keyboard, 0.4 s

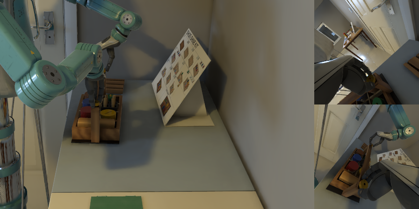R -173 641 1414, 0 100 0, 20 0 98, 28, tips 15 25 124, 24 68 125, 6 68 125. L -180 640 1723, 0 100 -1, 100 0 10, 17, tips 16 -30 124, 24 -65 126, 5 -60 125. Base. Camera 800, 2 41 91, 100 -5 0

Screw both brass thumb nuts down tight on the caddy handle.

R> r16 s1 x1 L> a1 r1 w3 i1 q4 thumb 7 31 13 index 4 -20 7 middle -1 -10 4
